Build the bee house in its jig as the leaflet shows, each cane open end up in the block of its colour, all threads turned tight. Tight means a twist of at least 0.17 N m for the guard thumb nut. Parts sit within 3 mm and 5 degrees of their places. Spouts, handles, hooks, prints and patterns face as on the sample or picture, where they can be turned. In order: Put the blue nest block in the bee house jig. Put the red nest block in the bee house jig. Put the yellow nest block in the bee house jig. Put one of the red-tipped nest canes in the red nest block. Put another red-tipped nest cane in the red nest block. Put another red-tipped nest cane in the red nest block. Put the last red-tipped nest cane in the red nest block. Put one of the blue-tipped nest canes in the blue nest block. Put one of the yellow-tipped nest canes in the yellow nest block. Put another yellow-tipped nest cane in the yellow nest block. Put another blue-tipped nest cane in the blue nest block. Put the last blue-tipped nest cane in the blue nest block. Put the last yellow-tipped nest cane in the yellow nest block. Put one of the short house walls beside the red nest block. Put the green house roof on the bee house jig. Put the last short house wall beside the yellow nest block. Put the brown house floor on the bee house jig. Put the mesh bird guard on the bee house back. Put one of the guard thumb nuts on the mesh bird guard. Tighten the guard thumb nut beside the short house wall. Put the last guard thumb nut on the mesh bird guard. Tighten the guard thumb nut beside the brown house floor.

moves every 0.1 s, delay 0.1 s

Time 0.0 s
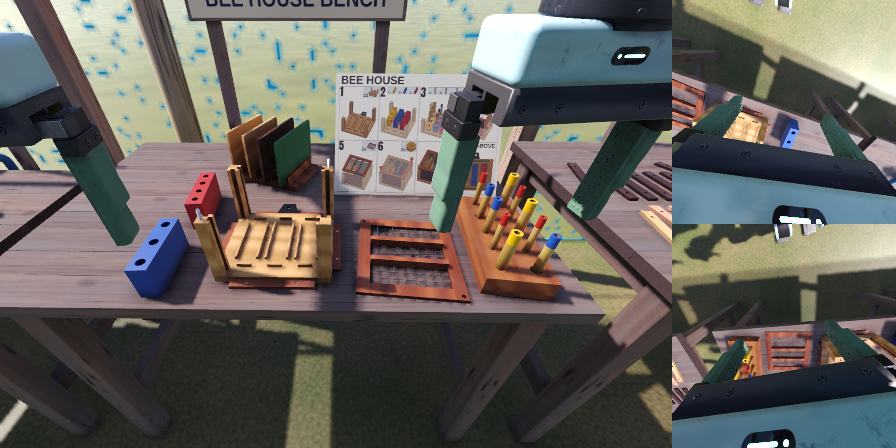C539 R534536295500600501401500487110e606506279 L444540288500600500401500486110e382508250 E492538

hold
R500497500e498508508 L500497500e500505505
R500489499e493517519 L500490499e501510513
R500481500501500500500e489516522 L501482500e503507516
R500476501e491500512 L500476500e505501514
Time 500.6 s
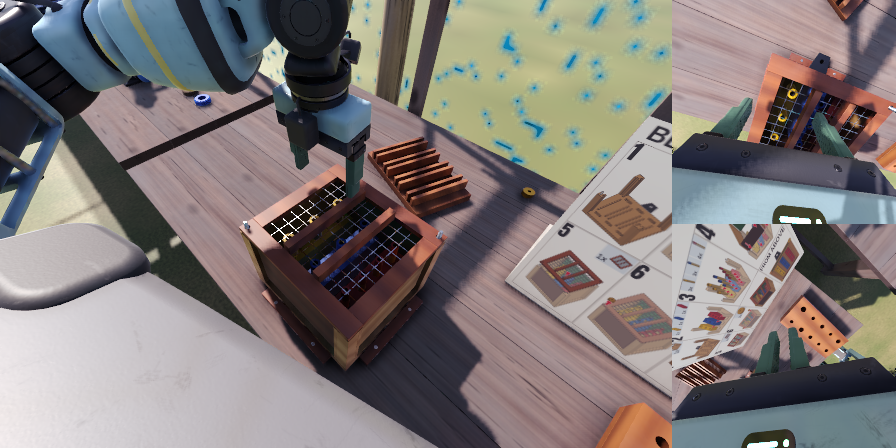C552 R618547254500600500503500400014e627515181 L493576333504600506581500442084e415535327 E529552

L476503547504488498500
L476503547504488497500
L476503547505488497500
L476503546505489498500
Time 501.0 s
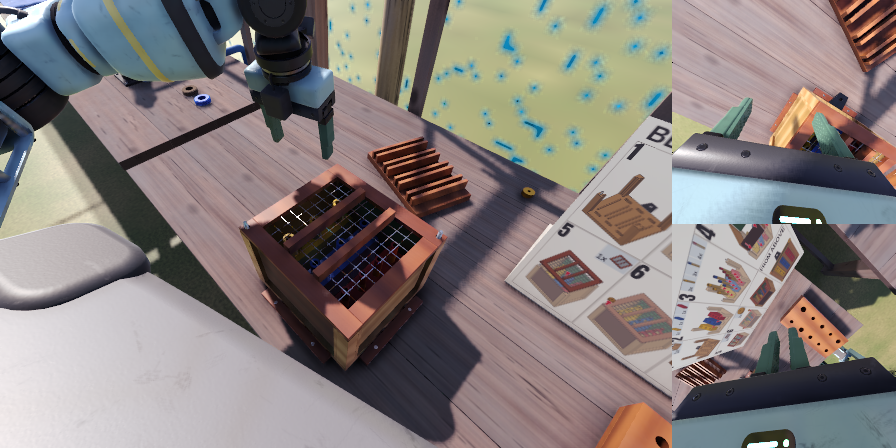C552 R618547254500600501503501400014e627515181 L483578353506599513591500457084e407538324 E529552

L479503541504490498500e490500496
L483502532503492498500
L489501520502495499500
L496500509
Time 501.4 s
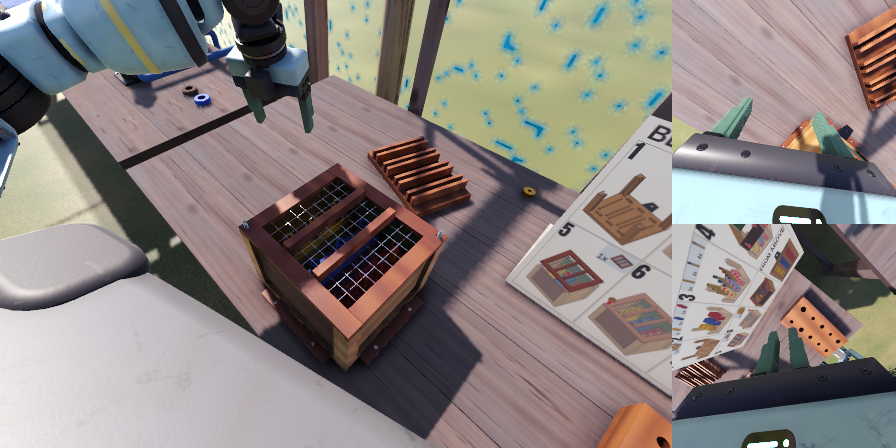C552 R618547254500600500503500400014e627515181 L475578367507598518595499468084e404537323 E529552

L500500502
hold
hold
B500500497
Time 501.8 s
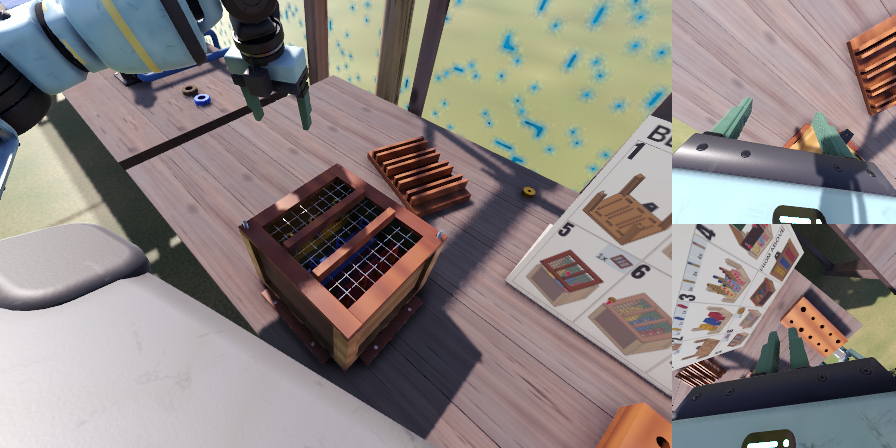C552 R618547254500600500503500400014e627515181 L475578368507598518595499469084e404538323 E529552

B500500488
B500500474
B500499460
B499499449
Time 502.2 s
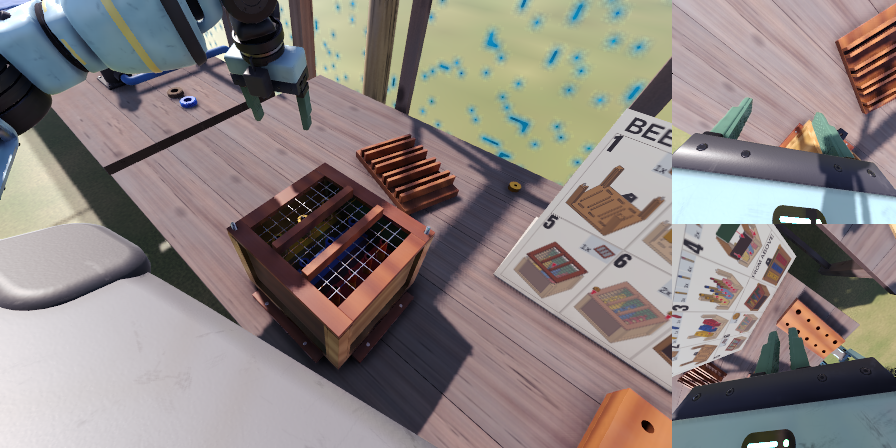C552 R618547254500600500503500400014e627515181 L475579368507598518595499469084e404538323 E529552

B499499439
B499499432
B499499428
B499499426
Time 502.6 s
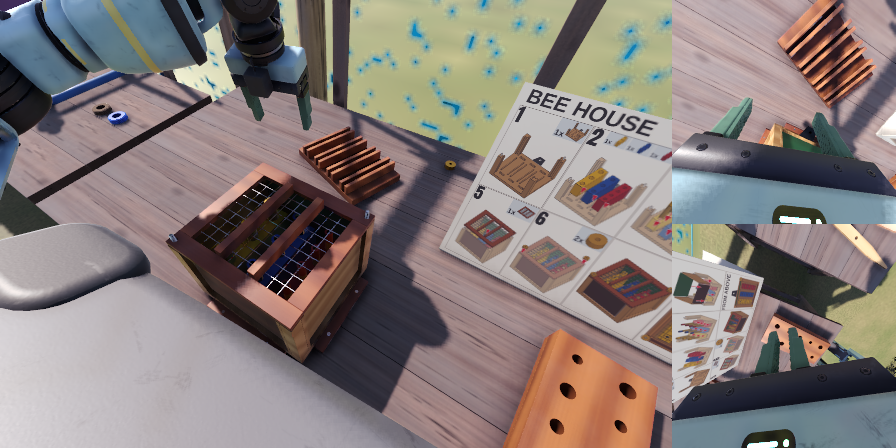C552 R618547254500600501503501400014e627515185 L475578368507598518595499469084e401538321 E529552

B500499426
B500499430
B499499437
B499499445
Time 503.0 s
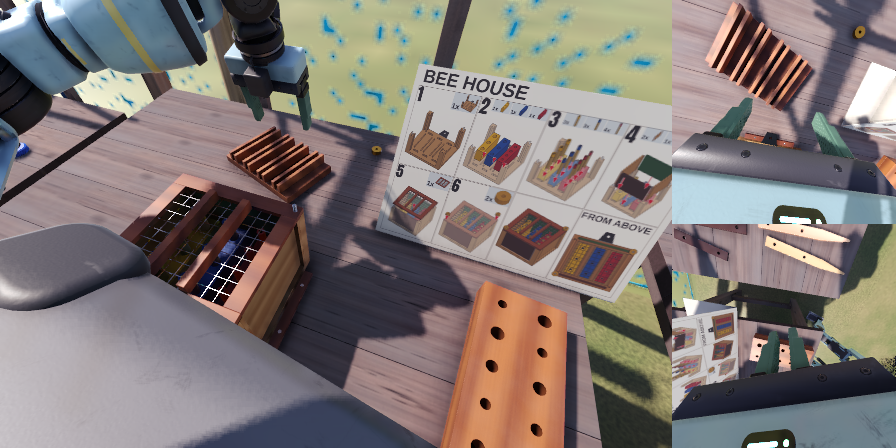C552 R617547254500600501503501400014e627515181 L475579368507598518595499469084e404537323 E529552

B500500456
B500500469
B500500481
hold
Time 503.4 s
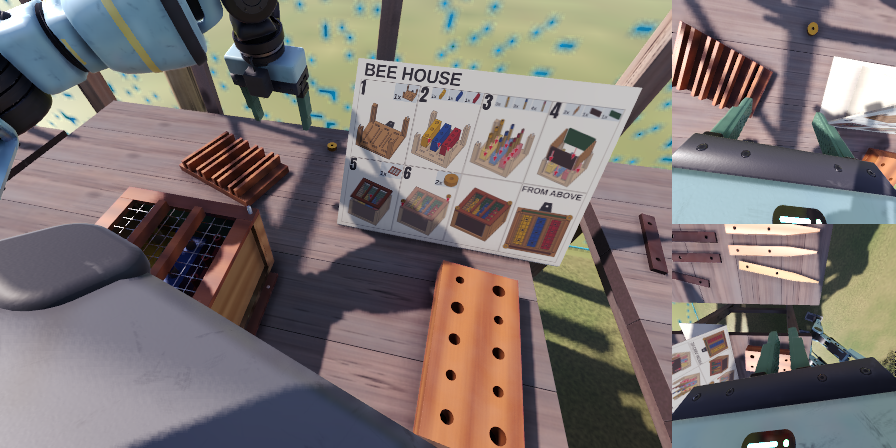C552 R617547254500600501503501400014e627515182 L475579368507598518595499469084e403537323 E529552

hold
hold
hold
hold
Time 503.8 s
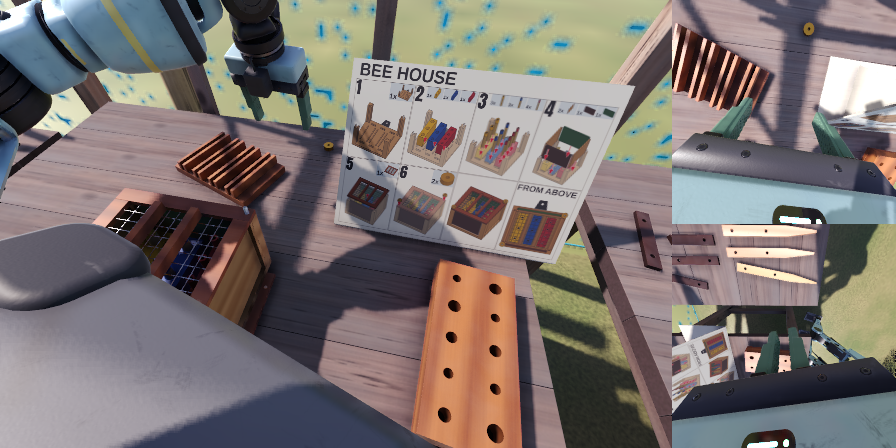C552 R618547254500600500503500400014e627515181 L475578368507598518595499469084e404538323 E529552

L505506509502500500460
L510514519504500499460
L515521528505500498460
L518525533506500498472
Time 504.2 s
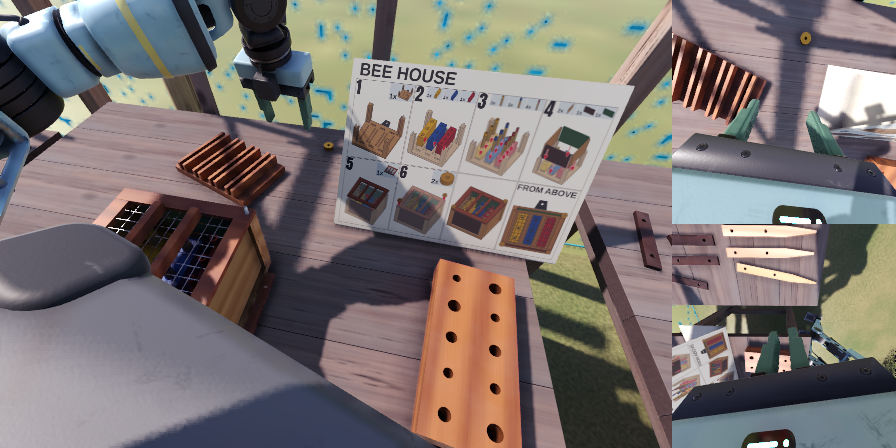C552 R618547254500600500503500400014e627515181 L479584375508597523595499469052e408540325 E529552

L520527536507500498500
L520527537508500498500
L520527537508500497500e525510506
L520526536508501497500
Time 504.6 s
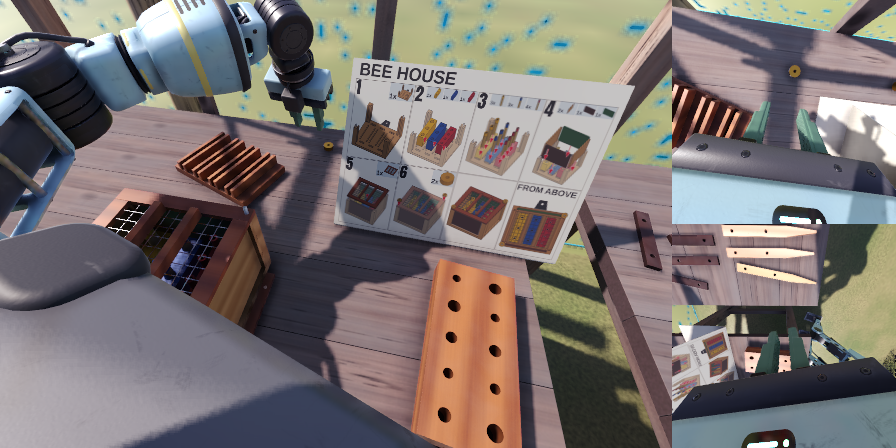C552 R618547254500600500503500400014e627515181 L486594389511594531595499469038e416544327 E529552

L518524533508501497500
L516523528507500498500
L511520520
L508518513502500499500
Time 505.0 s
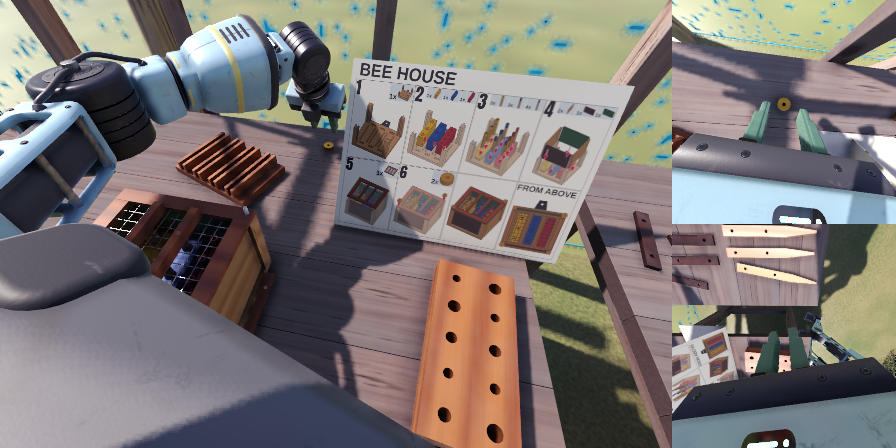C552 R618547254500600500503500400014e627515181 L494605402514591540595499468038e428549329 E529552

L504514507
L501511502
L500506500
hold
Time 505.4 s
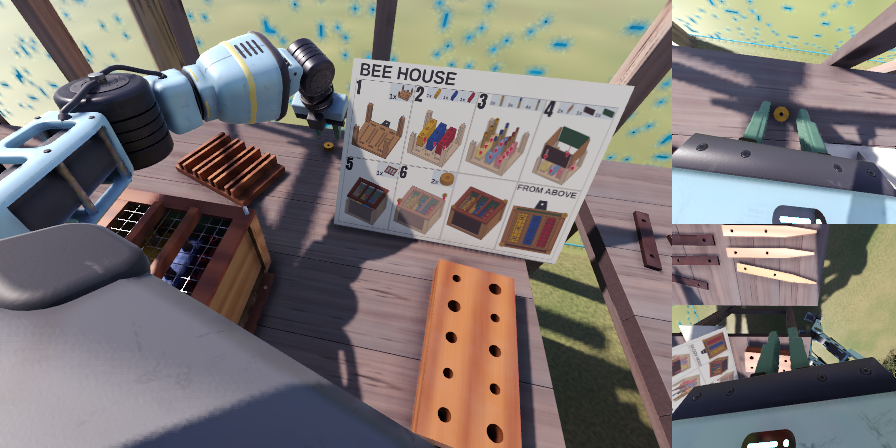C552 R618547254500600500503500400014e627515181 L495611405515590541595499468038e432553329 E529552

L500501499
hold
hold
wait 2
L500509501
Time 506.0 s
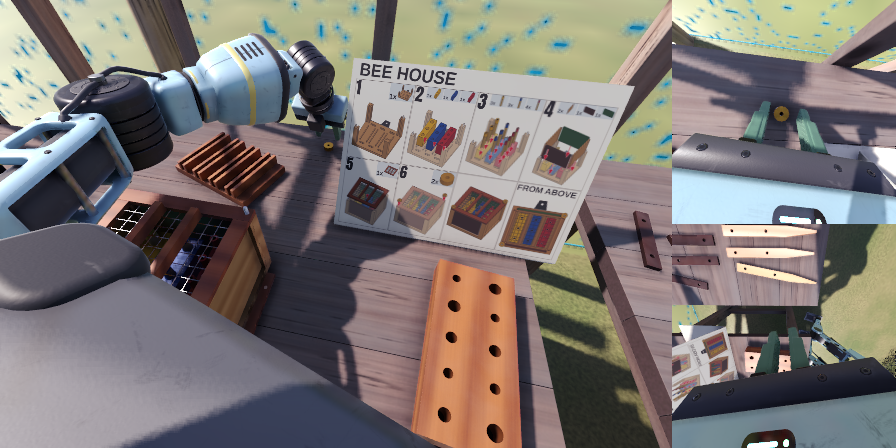C552 R618547254500600500503500400014e627515181 L495611404515590541595499468038e432553329 E529552

L499517501
L500521500
L500518500
L500512500
